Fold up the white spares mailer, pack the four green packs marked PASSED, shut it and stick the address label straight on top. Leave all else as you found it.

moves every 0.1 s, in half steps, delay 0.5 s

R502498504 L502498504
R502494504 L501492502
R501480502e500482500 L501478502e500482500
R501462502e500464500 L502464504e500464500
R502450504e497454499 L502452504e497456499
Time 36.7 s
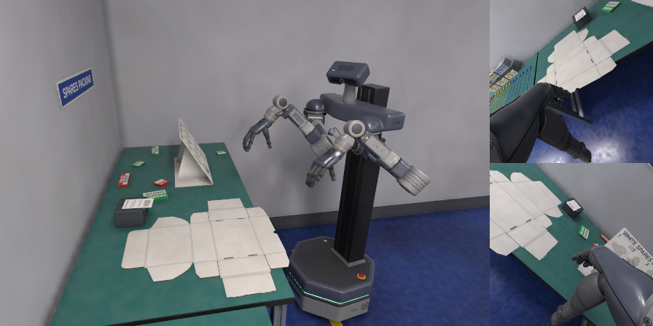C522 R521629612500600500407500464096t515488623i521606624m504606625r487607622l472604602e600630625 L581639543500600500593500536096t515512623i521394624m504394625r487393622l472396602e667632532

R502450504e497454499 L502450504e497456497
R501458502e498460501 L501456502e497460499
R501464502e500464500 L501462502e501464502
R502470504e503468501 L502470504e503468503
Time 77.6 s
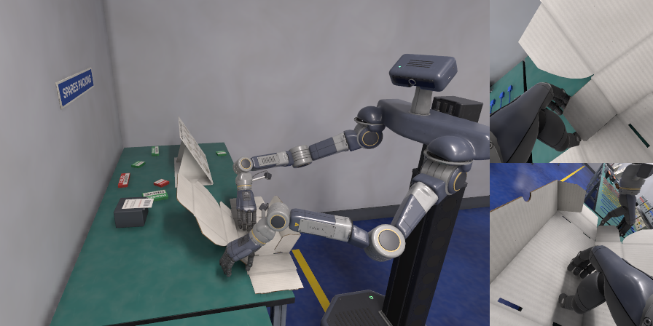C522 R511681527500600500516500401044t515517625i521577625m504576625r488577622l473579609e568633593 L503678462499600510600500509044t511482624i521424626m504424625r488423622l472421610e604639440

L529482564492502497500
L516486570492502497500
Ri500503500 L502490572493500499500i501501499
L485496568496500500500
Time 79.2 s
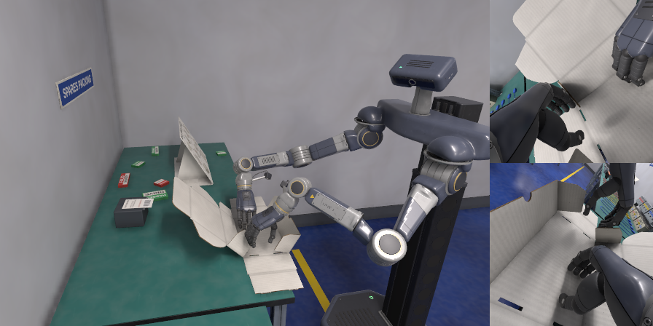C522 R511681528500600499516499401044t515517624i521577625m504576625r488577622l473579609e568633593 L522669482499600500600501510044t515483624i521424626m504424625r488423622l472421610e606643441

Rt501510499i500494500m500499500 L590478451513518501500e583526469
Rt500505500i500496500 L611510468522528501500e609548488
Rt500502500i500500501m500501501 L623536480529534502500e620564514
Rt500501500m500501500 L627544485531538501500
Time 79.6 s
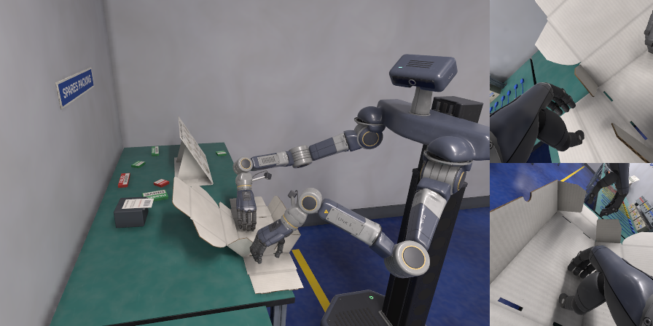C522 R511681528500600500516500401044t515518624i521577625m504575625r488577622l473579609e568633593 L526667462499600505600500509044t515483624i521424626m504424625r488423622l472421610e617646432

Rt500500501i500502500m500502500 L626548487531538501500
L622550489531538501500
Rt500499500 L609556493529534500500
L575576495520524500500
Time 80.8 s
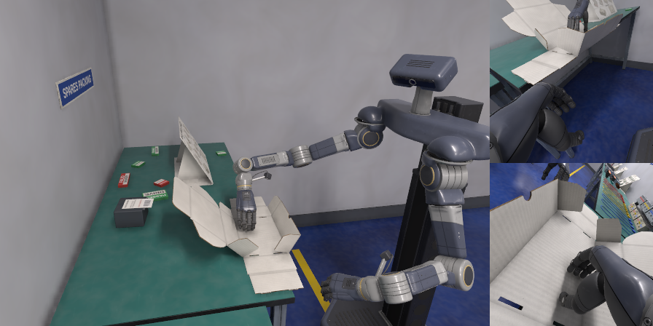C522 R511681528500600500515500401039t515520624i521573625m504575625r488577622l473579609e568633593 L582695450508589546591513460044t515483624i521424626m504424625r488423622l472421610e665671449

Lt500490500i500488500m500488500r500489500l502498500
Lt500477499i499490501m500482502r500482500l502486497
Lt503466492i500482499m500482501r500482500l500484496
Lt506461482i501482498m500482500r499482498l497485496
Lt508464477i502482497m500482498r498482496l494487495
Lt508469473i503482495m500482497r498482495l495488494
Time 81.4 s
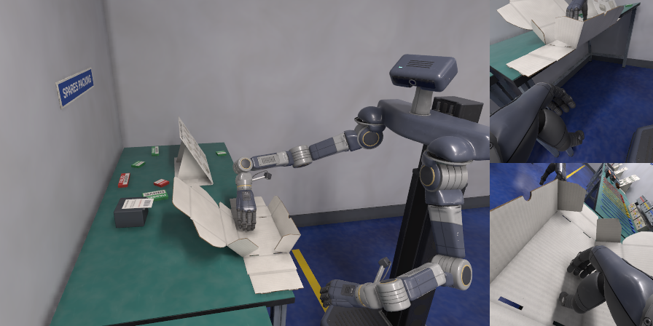C522 R511681528500600500515500401039t515520624i521573625m504576625r488577622l473579609e568633593 L582699450508589545591512460044t515483624i521424626m504424625r488423622l472421610e665672451

Lt506478477i502483493m500482495r498483494
Lt503487486i502484493m500482494r498483492l497492495
Lt500495493i501485491m500482492r498484491l497492494
Lt504499498i501486491m500483491r498484490l497493494
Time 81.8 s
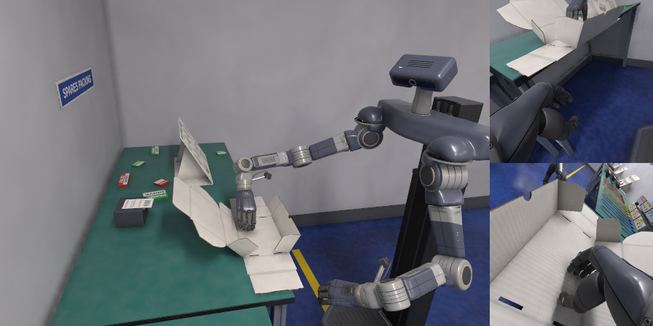C522 R511681528500600500515500401039t515520624i521573625m504576625r488577622l473579609e568633593 L582699450508589545591512460030t518450618i521405625m504403626r487403622l473405606e665672451

Li501489491m500485491r499488492l498495496
Lt505501500i501488490m500490494r499492494l498495496
L496500502t505501500i501489490m500493496r499494495l499495496
L479500498t505501499i501489489m500495497r500495496l499495495
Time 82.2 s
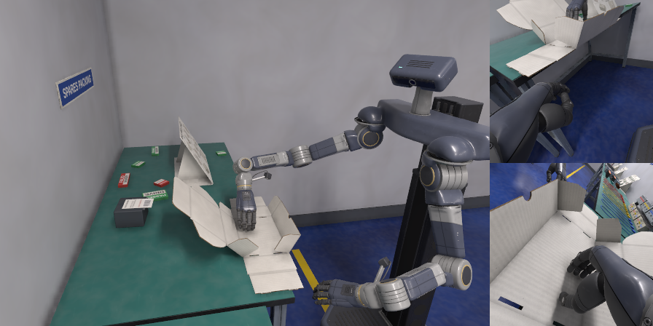C522 R511681528500600500515500401039t515520624i521573625m504576625r488577622l473579609e568633593 L582699450508589545591512460021t527417589i524383618m504380622r485380615l467392600e665672451

L462500493t505500499i501494493m500495497r500496497l499495495
L453500493t505500498m500495497r500497497l498495495
L455494492t505499498m500496497r500497497l498496495
L471468493495504504500t505499498m500496497r500498498l498496495
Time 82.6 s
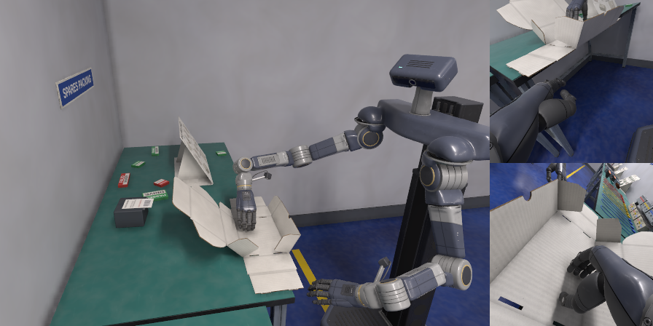C522 R511681528500600500515500401039t515520624i521573625m504576625r488577622l473579609e568633593 L582699450508589545591512460038t531416587i525367607m504360611r483363604l464386595e665672451

L485440491493508508500t505499498m500496497l499496495
L483430488487518510500t504499498m501496497
L473434484483526512500t504499497m501496497l499497496e466458439
L462442478481534515500t504499497i500498499m501497497e453446435
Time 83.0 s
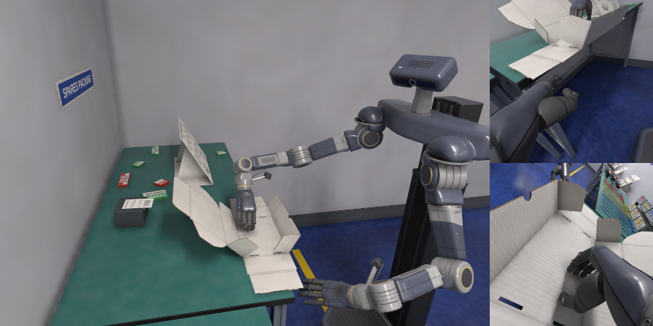C522 R511681528500600500515500401039t515520624i521573625m504576625r488577622l473579609e568633593 L575699449509589545591512460047t537417586i527357597m504353607r483357599l463380589e661670444

L453448477479538516500t504499497i499497498m500499499e441442443
L442454484481534515500t504499497i498496496m499500500l500499499e431442454
L438460493483530512500t503499497i498496495m499498497
L435462496485528511500t503498496i498495493
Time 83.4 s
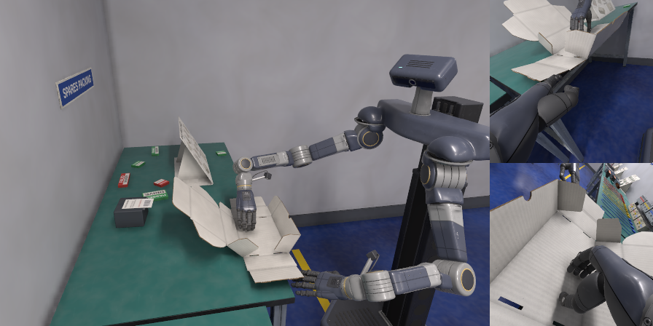C522 R511681528499600500515500401039t515520624i521573625m504576625r488577622l473579609e568633593 L570689446508592539587513452048t543416584i527358598m504348603r483355597l462376585e656665436

L434460499485528511500t503498496i500495493m500498497
L436460505484528509500t503498496i502496493m500497496
L439460515484526507500t502498496i505496493
L442460526485524507500t501499497i506496493
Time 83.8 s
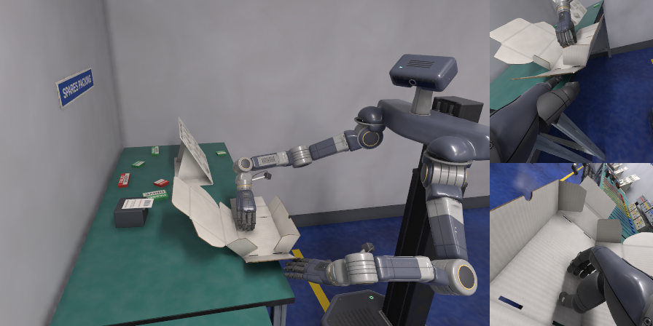C522 R511681528499600500515500401039t515520624i521573625m504576625r488577622l473579609e568633593 L560677441506597523570513429048t549415580i526357598m505347603r483355597l461376584e644653424

L448460535485522505500t500500498i505496493
L461466550487516501500t499501499
L479472556491508500500t498501500i498495493e468474512
L504482514498494501500t500501501i494495493
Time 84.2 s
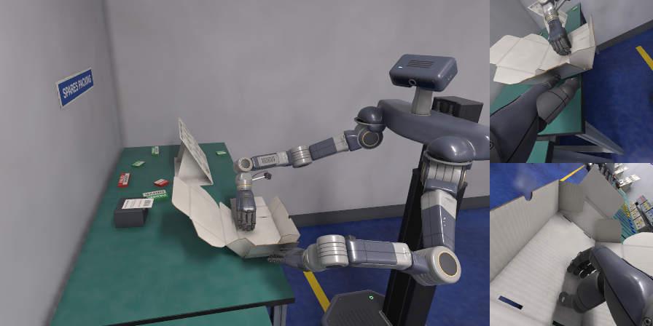C522 R511681528499600500515500401039t515520624i521573625m504576625r488577622l473579609e568633593 L545669440502599511551508415047t552412575i525354594m504347603r483355597l461375583e627640420

L527492462503482501500i492496494m501495493
L542504437503472501500t501500502i492499498m500496495
L545512440501468502500i495503504m500498497
L547522448500466500500i500507510m500501501
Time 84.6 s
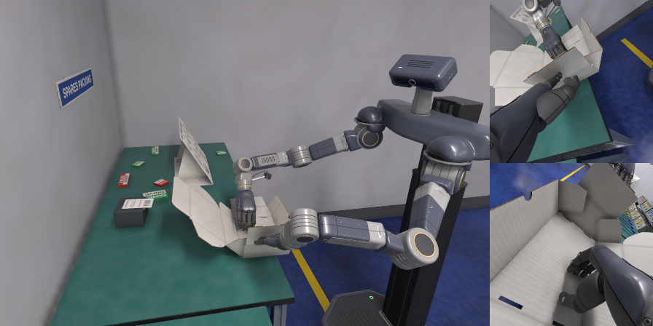C522 R511681528499600500515500401039t515520624i521573625m504576625r488577622l473579609e568633593 L534661446500600500536500407047t553411572i532353592m504346601r483355597l461375583e613630424

L546520457499468498500i506512515m500503504
L531486482498476496500t501500500i506509511m500503504e537504485
L514448507496486495500t502500501i504502503
L506430519496492495500i501497497m500502502
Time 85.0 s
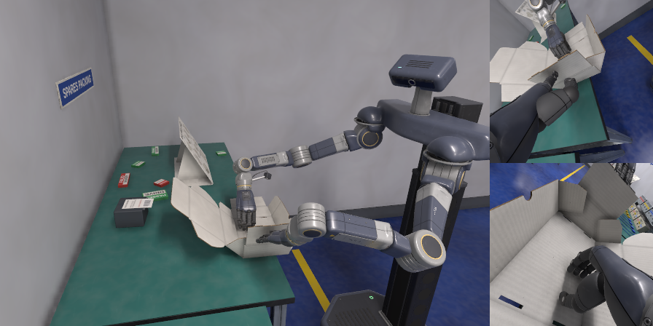C522 R511681528499600500515500401039t515520624i521573625m504576625r488577622l473579609e568633593 L538659442500600500547500412051t553412573i523349586m504343598r483355597l461375583e619632420

L505432520496492495500t499500500i500496496m500501500
L503458512t498500499i499498497
Li500497496
hold
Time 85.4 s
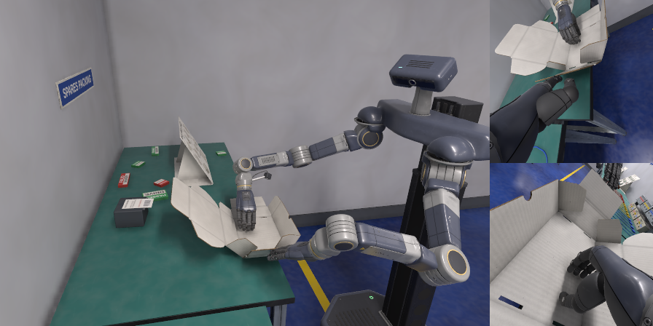C522 R511681528499600500515500401039t515520624i521573625m504576625r488577622l473579609e568633593 L547661433501600499566499425044t553412574i526360601m504345601r483355597l461375583e632638416

Li500496496m500499500
L494500511500498500500t507507507i498509509m500521516r503523518l505509510
L473502558500486500500t509525526i494550529m500559524r505550524l511529524
L451504610501474502500t494546541i495555528l510528522e460504523
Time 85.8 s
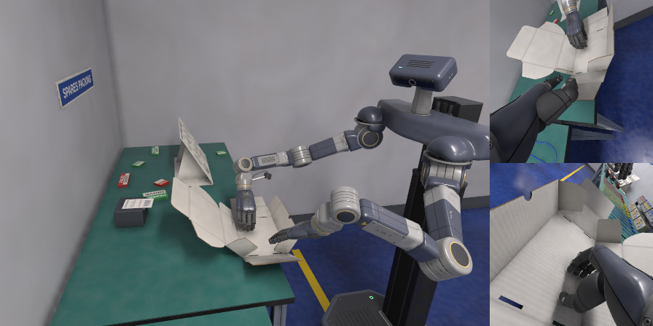C522 R511681528499600500515500401039t515520624i521573625m504576625r488577622l473579609e568633593 L548648436503600496570495429045t553412575i527357598m504347602r483355597l461375583e630631414

L440502635502468504500t461561542i497544516e446500531
L440502639502468504500t454549527i499520502m500511500r500515501e436496538
L442504638502468504500i500513500m500511499r500513500l501507503
L440504635502468504500i500511500m500512500r500513500l501509502
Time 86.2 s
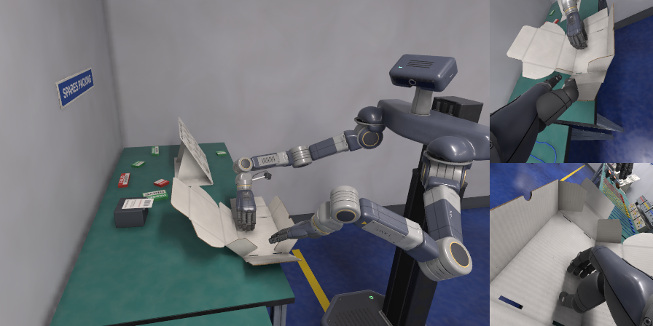C522 R511681528499600500515500401039t515520624i521573625m504576625r488577622l473579609e568633593 L548648437503600497570495429045t554413575i526357598m504350606r483359601l462376585e629631415

L440502635502468504500i500505500m500512500r500512500l501510502
L443510631502468504500i499500500m500504500r500505500l501508500e426480575
L456540601500476504500t500489499i500504500m500499500r500503500
L471574563500484504500t500501500i500503500m500503500r500502500l499494498
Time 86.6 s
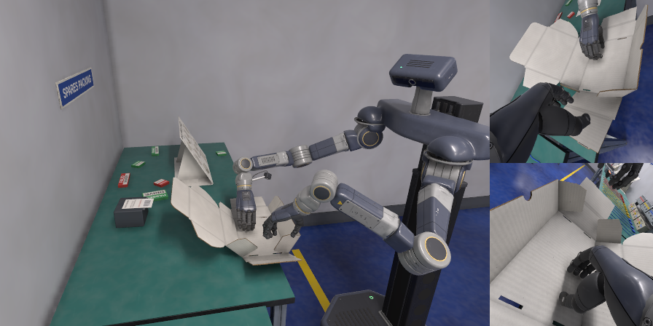C522 R511681528499600500515500401039t515520624i521573625m504576625r488577622l473579609e568633593 L536648463503600498584496446048t529472623i521413625m504405626r487406621l472406607e618631421

L487598530501492502500t500502500m500505500l499499499
L496606506r500501500l500502499e520550511
L499596498m500504500l500503500e523542503
L501580497l500502500e520534504
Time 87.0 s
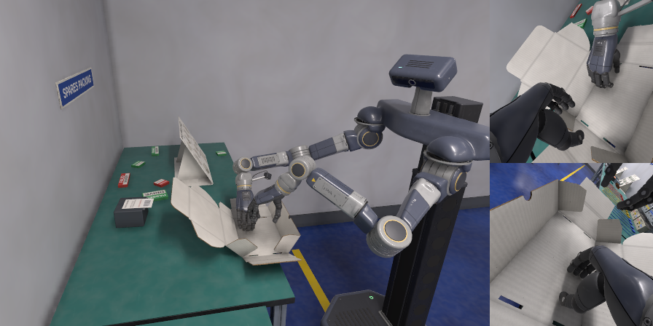C522 R511681528499600500515500401039t515520624i521573625m504576625r488577622l473579609e568633593 L523650492502600500595498468048t515482624i521421625m504418625r487422621l473419611e601628435

L502562499e515526504
L499544498
L500524500
Li500499500
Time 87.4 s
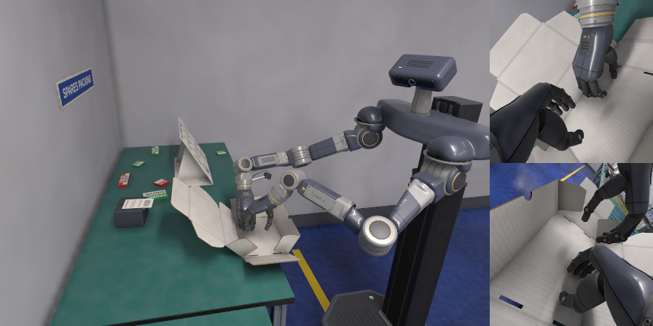C522 R511681528499600500515500401039t515521624i521574625m504576625r488577622l473579609e568633593 L519669501500600500597499474044t515482624i521424625m504422625r487423621l472419609e600636442

hold
hold
R506470504499504498500t500497500 Lt500498501
R508422507499510498500t500496500i501503500m500502500r500501500l500501500
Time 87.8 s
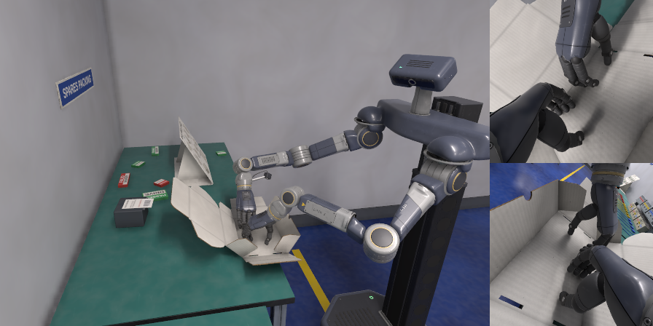C522 R511681528499600500515500401039t515521624i521574625m504576625r488577622l473579609e568633593 L519681501499600500597501474045t515484624i521424625m504424625r487423621l472421609e603641443

R511396524492526501500t500496500i500503500r500502500e510486561 Lt500497501i500498501m499499501
R520408544486542502500m500502500l500502500 Lm499498501
R523430560482552504500l500501500 Lt501496501
R523452566479558503500 Lt501496500
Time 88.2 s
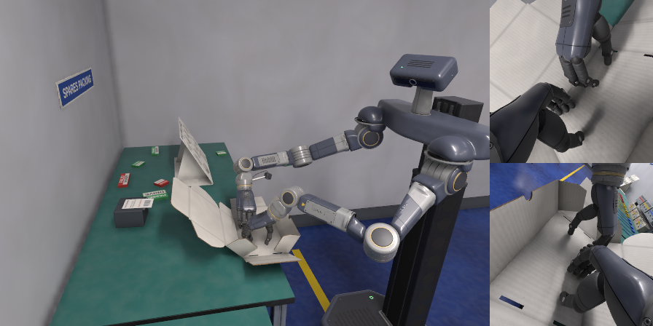C522 R511681528500600500515500401040t515520624i521574625m504576625r488577622l473579609e568633593 L519681501500600500597500474045t515484624i521425625m504424625r487423621l472421609e603641443

R527468569480560505500 Li501497500m500498500
R532480571479558507500e594558563
R543500575481558511500e616574549 Lt501496499
R551518580482558515500e639592521
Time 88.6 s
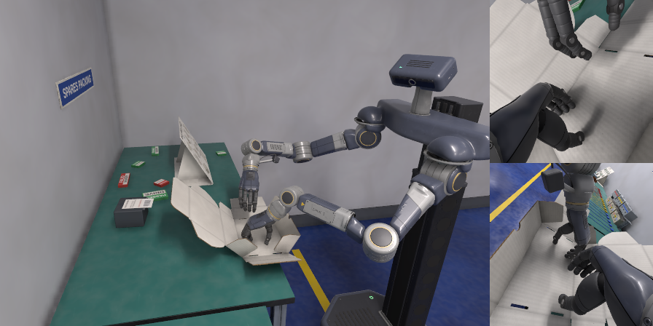C522 R514661535497600493491493401047t515516624i521578625m504578625r488579622l473581609e572632606 L519681501500600500597500474044t515484625i521425625m504424625r487423621l472421609e603641443

R556528580483556516500e655600483
R554532576483552516500e657598440 Lt501495500
R542534558488542512500e629578416 Lm501498501
R528536538493530508500e592556408
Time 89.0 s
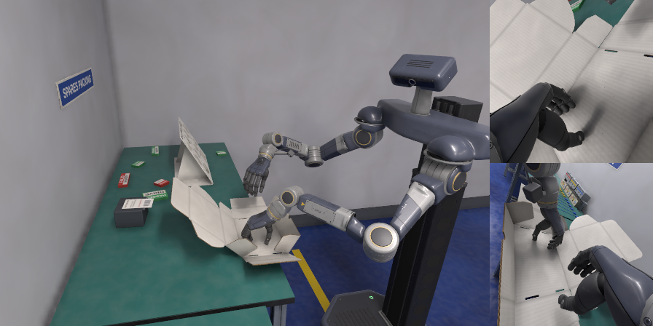C522 R520654550486597481450476417047t515516624i521578625m504578625r488579622l473581609e589644623 L519681501500600500597500474045t515484625i521424625m504424625r487423621l472421609e603641443

R522540530496522506500e572544393 Lt502495500
R519540527496520506500e555538355 Lm500499500
R509538511497514503500e521524324 Lt501494500i499498501
R502544495e495504333
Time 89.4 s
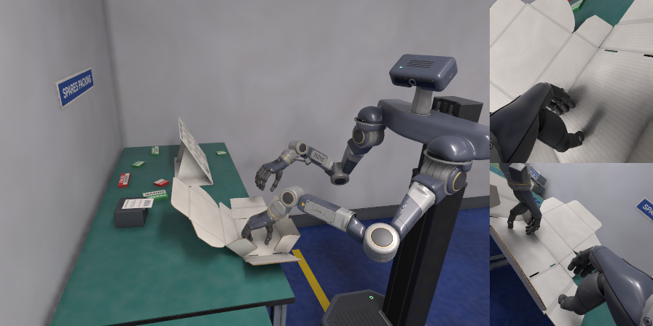C522 R531660568465591478425459448047t515516624i521578625m504578625r488579622l473581609e623665620 L519681501500600500597500474045t515484624i521424625m504423625r487423621l472421609e603641443

R500552485e494490375 Lm500500501
R505546472e509486417 Lm500501500
R509528452e522486442
R499510448e522496490 Lt502493500i500497500
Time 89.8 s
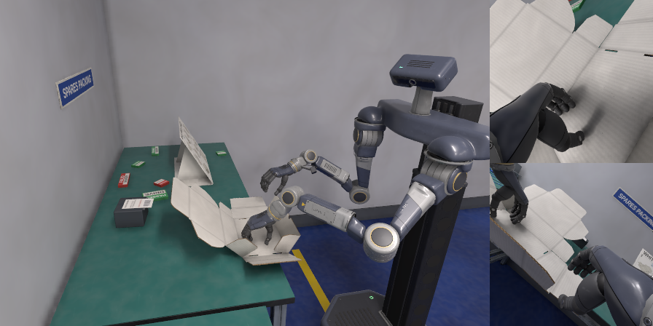C522 R535668574456588480420452464047t515516624i521578625m504578625r488579622l473581609e641676593 L519681501500600500597500474045t515484624i522424625m504423625r487423621l472421609e603641443

R472494467e500516577
R454488486501500497500e477522653
R447488493500500496500e452506686
R438484489501500497500
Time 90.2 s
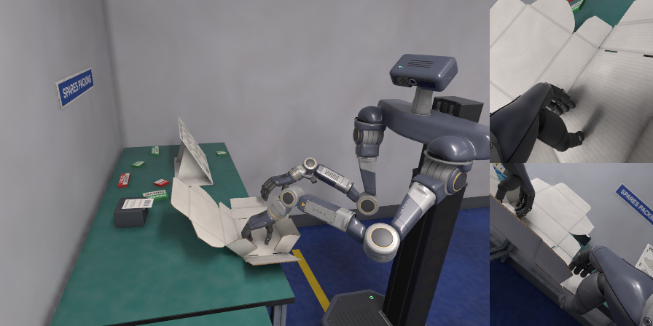C522 R536677569457588481419453465047t515516624i521578625m504578625r488579622l473581609e641675564 L519681501499600500597501474045t514484624i521424626m504423625r487423621l472421609e603641443

R434482475502500495500
R440484455503500492500
R452488438505500487500
R470492428507500481500t500502500 Li500498500
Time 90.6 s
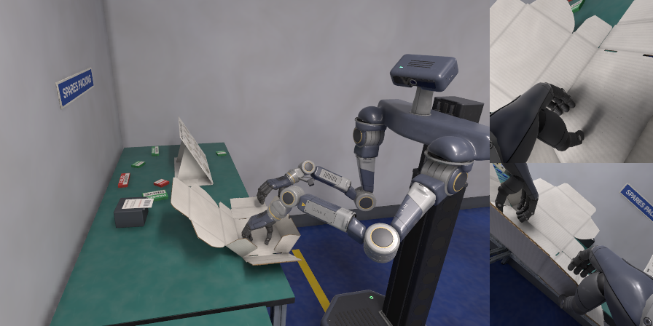C522 R530676563458589482419454464047t515515624i521578625m504578625r488579622l473581609e641677578 L519681501500600500597500474045t515483625i521423625m504423625r487423621l472421609e603641443

R490494425509500481500 Lt503493499
R508496426510502482500t501503500
R529502432507502486500
R545508440504500489500e483498481 Li500498500
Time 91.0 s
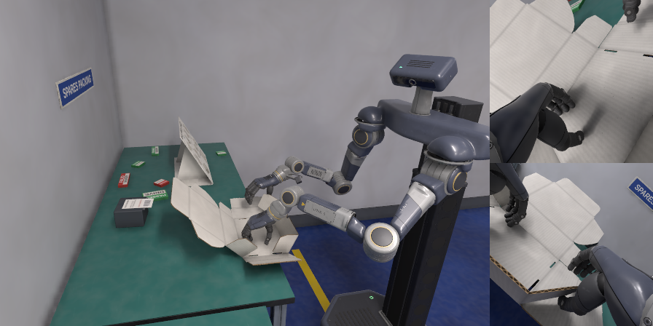C522 R517673555464592484416460463049t515514624i521578625m504578625r488579622l473581609e621671606 L519681501500600500597500474045t514483625i521423625m504423625r487423621l472421609e603641443

R528506470t501501500
R483496516499500503500 Lt503492500
R459494551495500509500 Li500499501
R463498569493500514500t501499500
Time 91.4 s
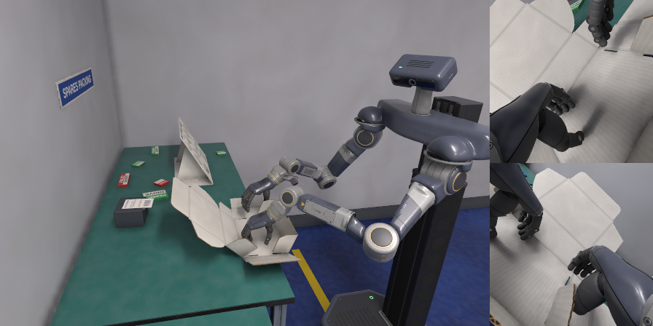C522 R517672540477597490411475461047t514516624i521578625m504578625r488579622l473581609e602664606 L519681501500600500597500474045t515484624i521424625m504424625r487423621l472421609e603641443

R481500579494500516500
R499502586492500517500t500499500e574524519
R492506585493502510500
R467512578496506495500 Lt503491499
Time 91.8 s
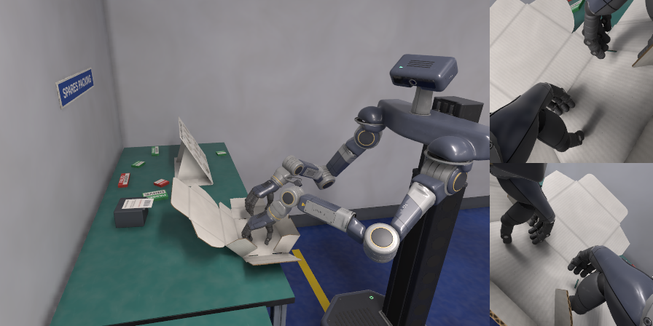C522 R518672537478597490411476461046t515517624i521578625m504578625r488579622l473581609e599664604 L519681501500600500597500474045t515483624i521423625m504423625r487423621l472421609e603641443

R434520563501508478500
R404524545503512463500
R390522530504514461500 Li501500500
R397518520503512463500
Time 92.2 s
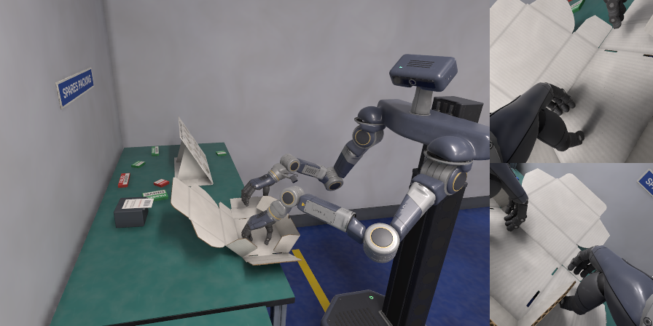C522 R515672555467593485414464463047t515516624i521578625m504578625r488579622l473581609e611667609 L519681501500600500597500474045t515483625i521423626m504423625r487423621l472421609e603641443

R407514509502510471500e396414470 Li500499500
R424510486502506484500
R442508463502502495500
R473506444 Lt502493500
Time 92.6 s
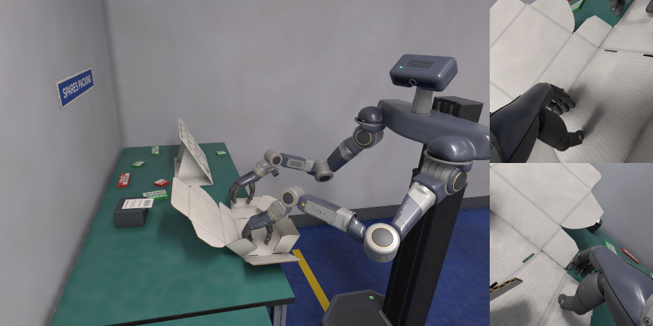C522 R499676567485598487407482469047t515516624i521578625m504578625r488579622l473581609e600659615 L519681501500600500597500474044t515483624i521424626m504423625r487423621l472421609e603641443

R506500445
R539494474503502501500
R559486504t501499500
R567482518503500501500e541530543
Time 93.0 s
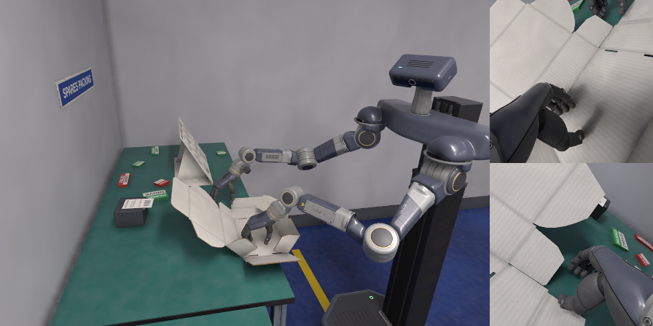C522 R481679567503599489403500474047t515516624i521578625m504578625r488579622l473581609e578641609 L519681501500600500597500474043t516482624i521424625m504423625r487423621l472421609e603641443

R567482513e540524539 Lt501494499
R566480496504500500500 Lt501494500
R563476480506500499500 Lt501495500
R557474466507498501500
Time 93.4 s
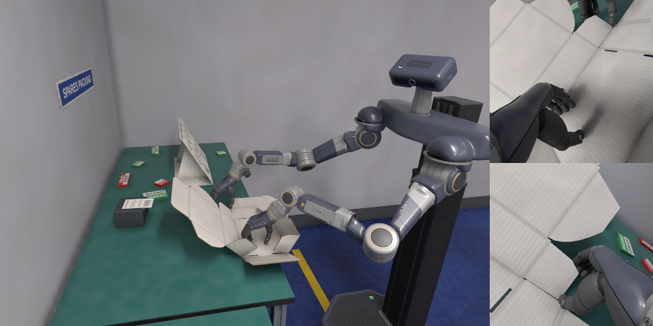C522 R484678559503600490403500475047t515516624i521578625m504578625r488579622l473581609e576641604 L519681501500600500597500474043t516482624i521424625m504423625r487423621l472421609e603641443

R547476454507498501500i501499500
R538482443509500500500i501499500
R527486433509500500500
R509492428
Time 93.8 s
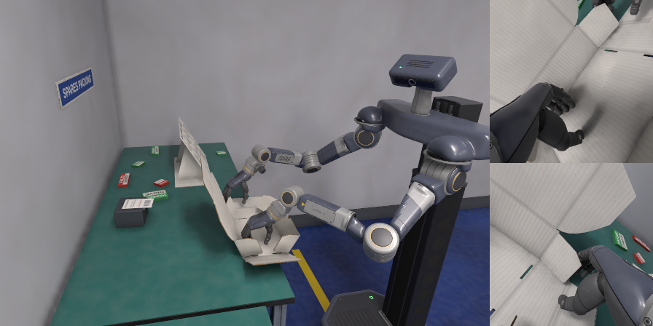C522 R499673561501600493403499475048t515515624i521579625m504578625r488579622l473581609e584647612 L519681501500600500597500474043t515482624i521424625m504424625r487423621l472421609e603641443

R494502428e468482464 Lt501496499
R483516433
R481522449
R499502498 Lt501496500
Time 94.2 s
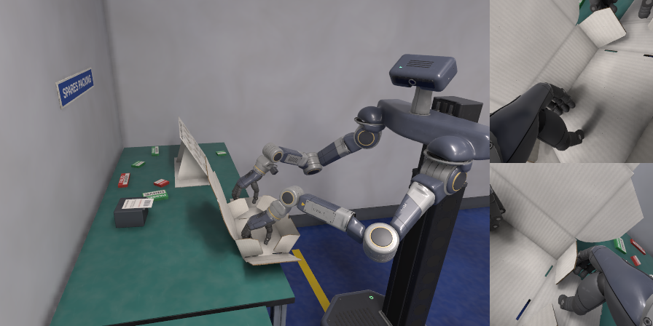C522 R508669551500600499403500475048t515515624i521578625m504578625r488579622l473581609e585649611 L519681501500600500597500474043t515482624i521424625m504424625r487423621l472421609e603641443

R517480547
R518482575 L504522498
R508496582i500501500e533512549
R492506585497500497500e531508545
